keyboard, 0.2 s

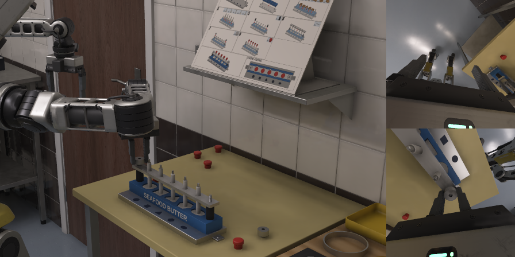R -154 643 1614, 0 100 0, -95 0 -32, 29. L -405 509 1856, 0 100 0, 91 0 -42, 110. Base. Camera 757, 0 32 95, 100 0 0

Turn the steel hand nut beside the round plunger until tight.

R> x29
